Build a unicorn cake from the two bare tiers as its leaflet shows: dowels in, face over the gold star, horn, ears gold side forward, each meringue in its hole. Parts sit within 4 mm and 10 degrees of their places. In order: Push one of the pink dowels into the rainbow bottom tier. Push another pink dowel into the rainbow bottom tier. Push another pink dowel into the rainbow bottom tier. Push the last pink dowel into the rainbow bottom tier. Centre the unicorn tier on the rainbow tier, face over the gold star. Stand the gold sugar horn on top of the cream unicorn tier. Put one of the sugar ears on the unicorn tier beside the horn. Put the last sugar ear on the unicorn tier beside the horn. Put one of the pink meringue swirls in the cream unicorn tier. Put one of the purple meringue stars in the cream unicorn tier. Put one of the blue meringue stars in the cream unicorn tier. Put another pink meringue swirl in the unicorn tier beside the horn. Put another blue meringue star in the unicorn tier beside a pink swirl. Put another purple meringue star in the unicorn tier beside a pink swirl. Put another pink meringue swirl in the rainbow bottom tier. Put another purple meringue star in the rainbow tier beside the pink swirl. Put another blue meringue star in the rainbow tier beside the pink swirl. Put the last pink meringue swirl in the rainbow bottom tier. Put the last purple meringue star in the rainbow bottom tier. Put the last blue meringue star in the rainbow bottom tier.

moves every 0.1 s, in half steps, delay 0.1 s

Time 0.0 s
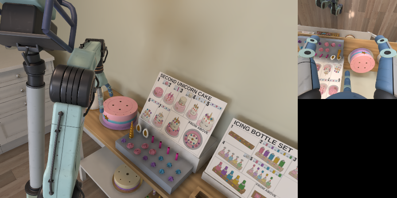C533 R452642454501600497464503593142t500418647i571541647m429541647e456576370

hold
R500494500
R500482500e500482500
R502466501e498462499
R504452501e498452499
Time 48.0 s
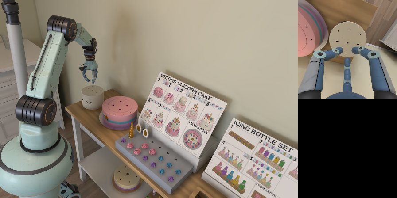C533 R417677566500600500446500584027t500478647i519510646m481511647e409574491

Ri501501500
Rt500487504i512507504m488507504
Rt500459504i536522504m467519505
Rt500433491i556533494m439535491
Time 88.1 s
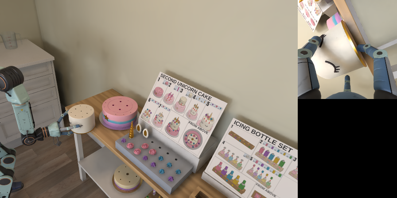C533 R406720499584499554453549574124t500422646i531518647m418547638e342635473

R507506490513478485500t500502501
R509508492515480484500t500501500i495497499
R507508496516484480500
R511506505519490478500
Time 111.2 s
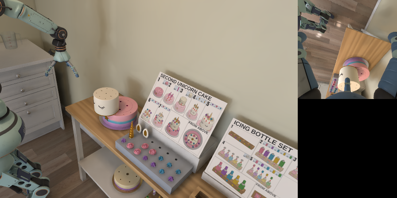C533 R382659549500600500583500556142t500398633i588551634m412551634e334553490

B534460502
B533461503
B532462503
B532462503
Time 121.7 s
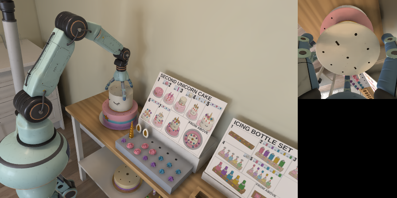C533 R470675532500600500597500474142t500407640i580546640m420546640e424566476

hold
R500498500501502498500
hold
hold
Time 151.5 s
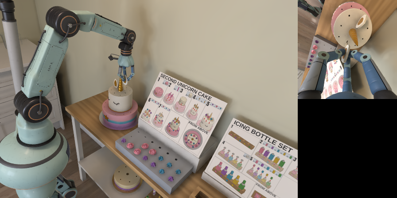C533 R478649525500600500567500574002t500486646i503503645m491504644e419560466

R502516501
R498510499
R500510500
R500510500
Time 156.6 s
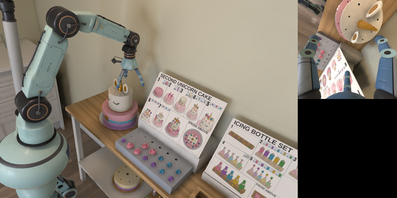C533 R483648516500600500567500574142t500417647i570541647m429541647e420559463

R533506437500486500500t500512500i490494500m509495500
R540544418500474500500t500509499i491495499m508495499
R542570412500468500500t500506499i491495499m509495499
R542584412500464500500t500505500i490495500m509495500
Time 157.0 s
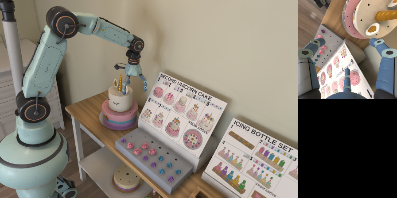C533 R490652502500600500556500583118t500433647i557533647m442533647e422558459

R539590415498462499500t500506500i489494500m510494500
R539590415498462499500t500507500i489494500m510494500
R539590413498464499500t500508500i490494500m510494500
R539588415500464500500t500508500i490494497m510494499
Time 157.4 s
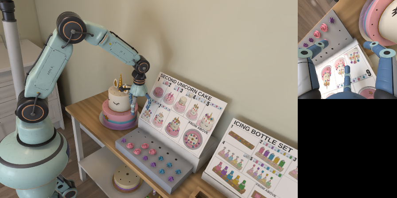C533 R499671483500600500531500595093t500441647i545526646m454526647e430562456

R539588415501464498500t500508500i490494493m510494494
R539590415499464498500t500508500i489493489m510494491
R538586419499464498500t500508500i491494489m511494488
R536582425498466499500t500512494i496498494m504498494
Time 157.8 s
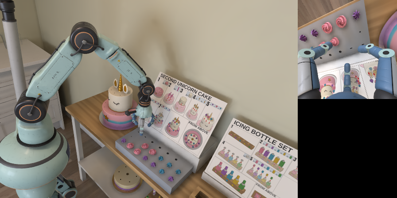C533 R507691465500600500505500600065t500451647i530518637m468518639e443569452

R526568447498476499500t500512490i498499497m503498495
R513552470499488498500t500512488m502499498
R505526489499496498500t500508495i497498498m503499498
Rt500503502i494497497m506497497
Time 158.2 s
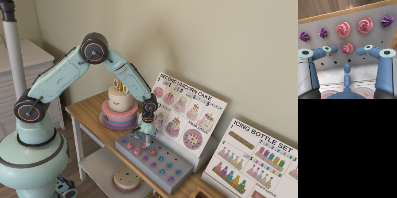C533 R512704455500600500490500599048t500467636i527516633m473516633e453578448

R499500502t500498502i500500501m500500499
Rt500501496i502501501m498501500
R500504500t500501497i498499500m502499500
R502522501t500504496i499499500m501499501
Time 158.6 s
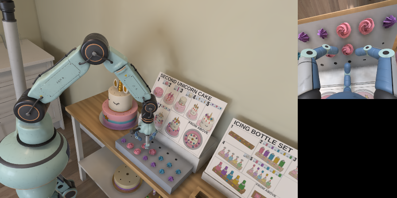C533 R512704455500600500489500599045t500468635i526515632m474515632e454578448

R504542501t500500499
R502548501t500502498i497498499m503498499
R500540500t500502499i500500501m500500501
R500522500t500502500m500500501
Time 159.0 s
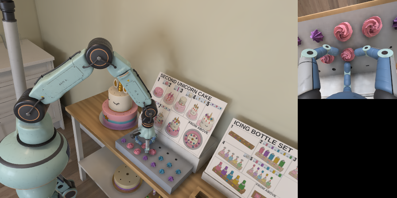C533 R513713455500600500490500599039t500470633i523513632m477513632e458583449

Ri501501501m499501501
hold
Ri501501501
Rt500505500i496498501m504498501
hold
Rt500505500i496498500
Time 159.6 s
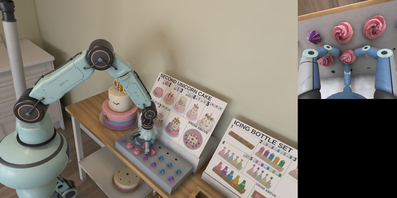C533 R513714455500600500490500599037t500473633i523513632m477513632e459584449

Rt500499500i499500500m501500500
Rt500501499i497498498m503498498
Rt500502498i495497497m505497497
Rt500504498i495497498
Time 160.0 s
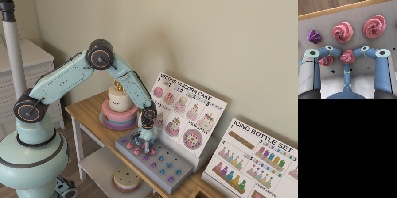C533 R513714455500600500490500599032t500475633i521512632m479512632e459584449

hold
Rt500503499m504498499
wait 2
R500480500
R500452500
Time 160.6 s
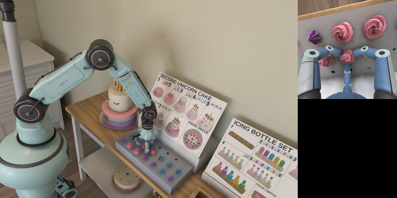C533 R513714455500600500490500599031t500475632i520511632m480511632e459584449

R500424500
R497404503502502501500
R487392517502506501500
R474392534500512500500
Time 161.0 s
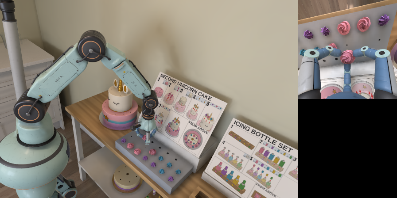C533 R512696456501600501491499600031t500475632i520512632m480511632e451575448

R454404558500520500500
R441422577502528501500
R431442588503532503500
R427456594503534503500
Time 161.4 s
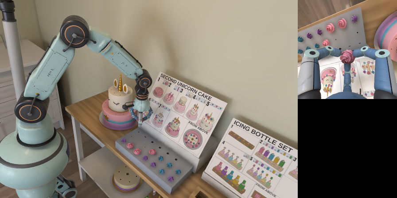C533 R502677469501600501507499600031t500475632i520512632m480511632e435564450

R424462597504536501500
R424462599504536499500
R422462598504536499500i497496498
R424464597504534501500
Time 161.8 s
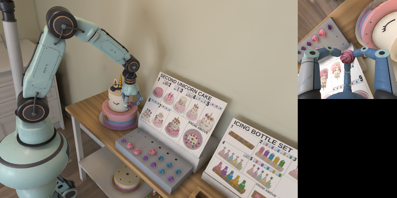C533 R485668490503600503533497594031t500475632i520512632m480511632e422558454

R426464597506534502500
R424464599506536502500
R425468595504534499500
R433476587504530499500
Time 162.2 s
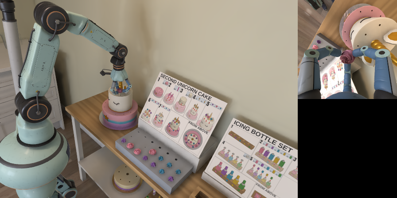C533 R469660511504600504556494582031t500475632i520511632m481511632e413555456

R455504562504522501500i496497498m503497498
R478528533502512501500
R494526513
hold
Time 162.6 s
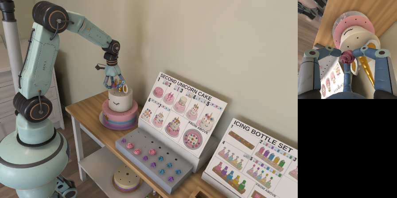C533 R461662522505600505567493574031t500475632i520511632m480511632e411555460

hold
hold
R499508502
R501516502
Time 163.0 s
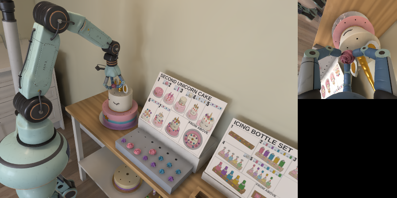C533 R461662522505600505567493574031t500475632i520511632m480511632e411555461

R501516502
R504512501
R502510501
R500508500
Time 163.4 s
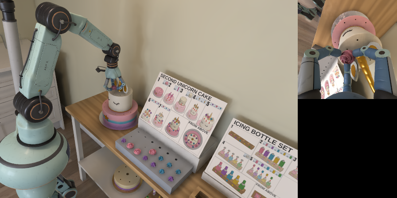C533 R461665522505600505567493574031t500475632i520511632m480511632e412556462

R500504500
hold
hold
R500512500
R500522500
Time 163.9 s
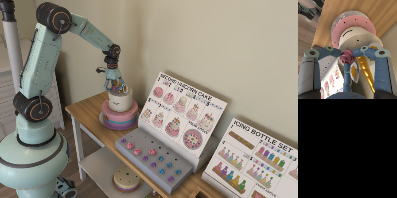C533 R461666522505600505567493574031t500475632i520511632m480511632e413556463

R499526502
R499524502t500502499i497498498m502498499
R500514500t500501500i499499500m501499500
Rt500499500i501501500m499501500
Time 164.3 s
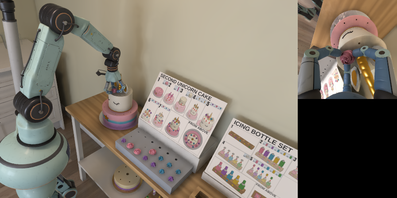C533 R461671523505600505567493574031t500475632i520511632m480511632e414558465

Rt500497500i503502500m498502500
Rt500494500i504502499m496503499
Ri505503500m494504500
Rm496503500
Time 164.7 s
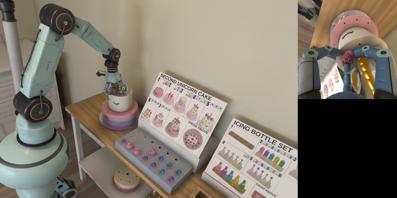C533 R461672522505600505567493574037t500472633i523512632m478513632e415558465

hold
hold
Rt500501500i500501500
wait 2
R499480498t500503500i496498500m504498500
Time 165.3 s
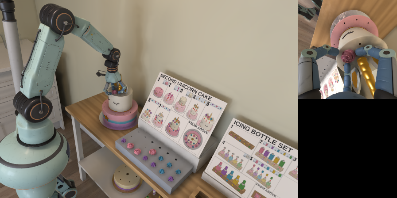C533 R461672522505600505567493574045t500470633i526515632m474515632e415558465

R496462486
R487464452499498502500i499499500m501499500
R482480416497496503500t500504499i497498498m503498498
R492504396497494503500t500501499i498499499m501499499
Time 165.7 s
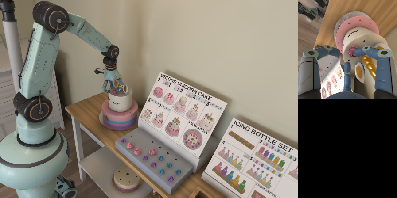C533 R459666516504600505566493575038t500473632i524514632m477514632e411555460

R506530391497494503500t500502499i496498498m504497498
R523550398497494503500t500502499i496498499m504498499
R535560406496492501500t500500501i500500501m500500501
R546570413496492501500i502501502m498502502
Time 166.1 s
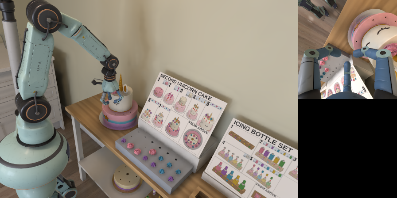C533 R462673493502600504563496578030t500475631i520511631m480511631e408553452

R552574421496494501500
R557576425496494501500i502501501
R556576427496494501500
R555576431496494501500m499500500
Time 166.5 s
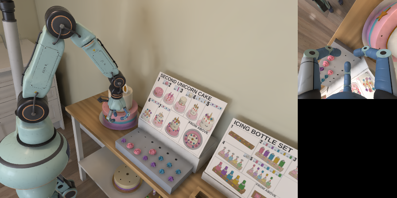C533 R473689476500600502559498581035t500474632i522513633m478513632e421557453

R549570437
R535558458498498499500
R519546476498498499500
R507526491
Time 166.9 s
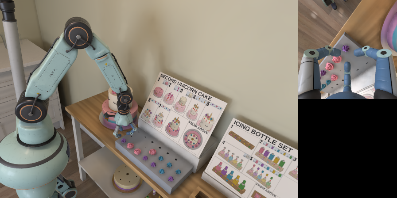C533 R481702464499600501556500583036t500474632i522513633m477513632e437565452

hold
hold
hold
R502522501
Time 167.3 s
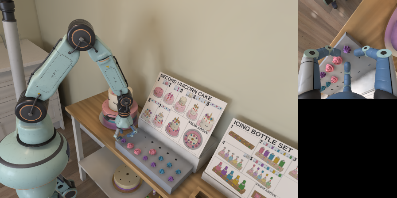C533 R482704464499600500556500583036t500474632i522513633m477513632e440567453

R502542499t500503499i497498498m503498498
R502548499t500502500i498499500m502499500
R500540500501500498500t500502499i497499499m502499499
R498522499t500503499i496498499m504498499
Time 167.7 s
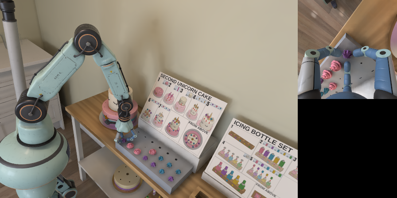C533 R482713464499600500556500583031t500476632i521512632m479512632e445572454

Rt500499500i499499500m501499500
R500500500t500502500i497498499m503498499
Rt500503501i497498501m503498501
Rt500504501
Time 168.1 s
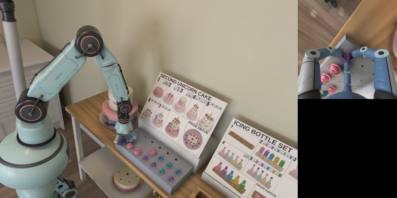C533 R482714464500600500556500583026t500478632i518510631m482510631e447573455

Rt500501501i500500501m500500501
Rt500500499i498499499m501499499
Rt500502498i496498497m504498497
R500502500
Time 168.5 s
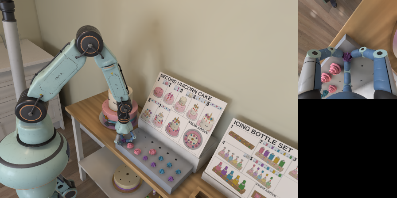C533 R482714464500600500556500583024t500479632i517510632m483510632e447573455

Rt500503499i496497498m504498498
hold
hold
R500478500
R500454500
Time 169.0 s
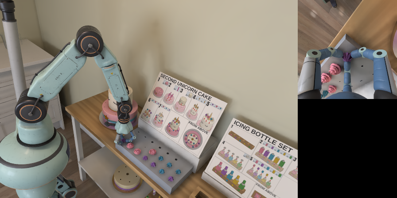C533 R482714464500600500556500583022t500480632i516509632m484509631e447573455

R500428500
R499408502
R490394512500502500500
R480390527500504500500
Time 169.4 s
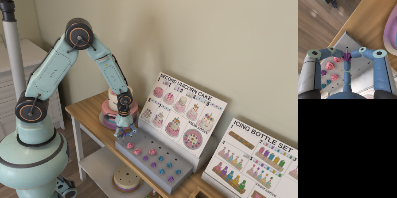C533 R482700464500600500556499583022t500480632i516509632m484509631e436565452

R466396546501506498500
R453404562501510498500
R444418573501512498500
R438430580501512496500
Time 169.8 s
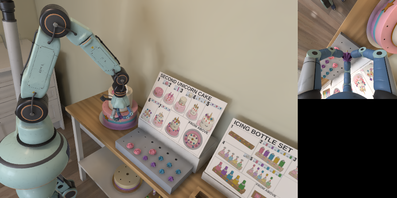C533 R475677473503600501560498580022t500480632i516509632m484509631e416554449

R436436586501512496500
R439442591502514499500
R444450601503514497500
R455460608503514497500
